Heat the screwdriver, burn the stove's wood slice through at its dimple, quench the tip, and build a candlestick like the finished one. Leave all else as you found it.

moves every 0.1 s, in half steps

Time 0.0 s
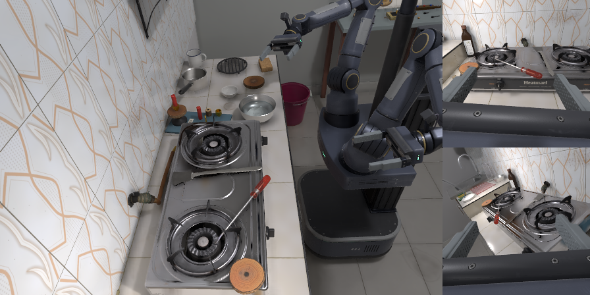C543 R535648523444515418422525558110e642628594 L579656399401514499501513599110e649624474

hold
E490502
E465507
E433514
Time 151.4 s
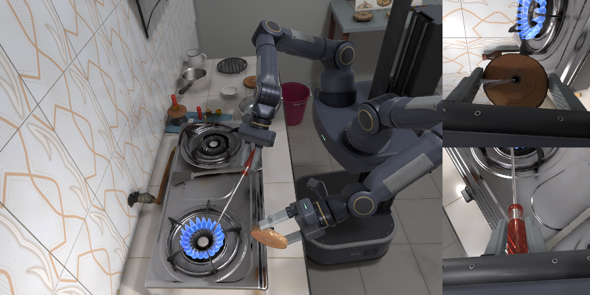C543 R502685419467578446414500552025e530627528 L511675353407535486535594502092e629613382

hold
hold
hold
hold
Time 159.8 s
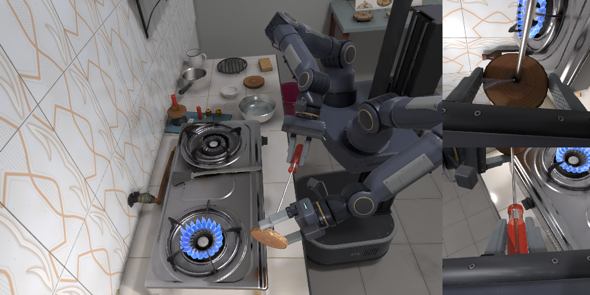C543 R536666402471572437409500542025e541616516 L511675353407535486535594502092e629614382

R497500488
R497500492
hold
hold
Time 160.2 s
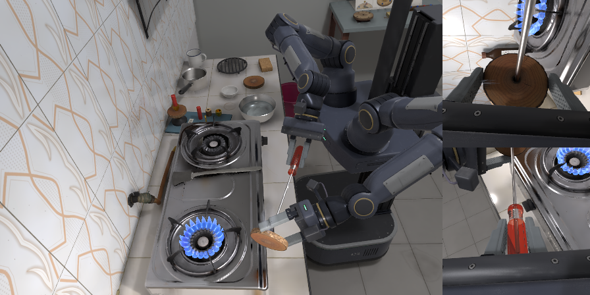C543 R535666400471572438409500542025e541617515 L511676351408535485535594502092e629614381

hold
hold
hold
hold
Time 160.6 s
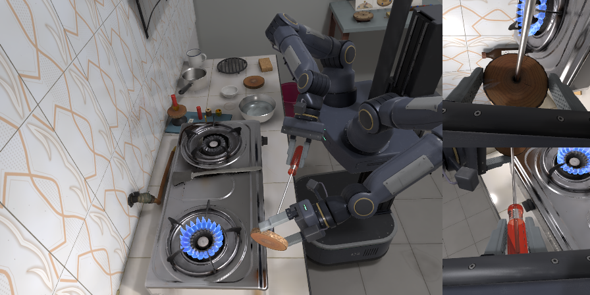C543 R535666400471572438409500542025e541617515 L511676351408535485535594502092e629614381

hold
hold
hold
hold
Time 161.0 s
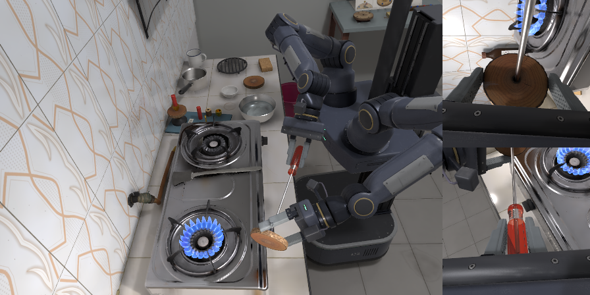C543 R535666400471572438409500542025e541617515 L511676351408535485535594502092e629614381

hold
hold
hold
hold
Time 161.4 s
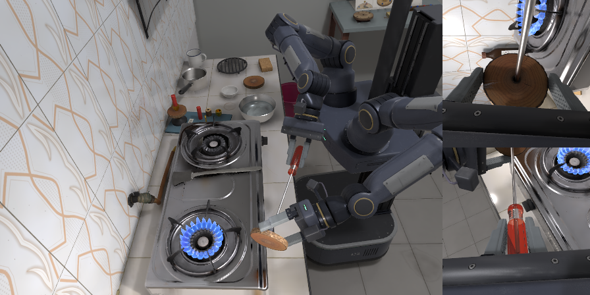C543 R535666400471572438409500542025e541617515 L511676351408535485535594502092e629614381

hold
hold
hold
hold
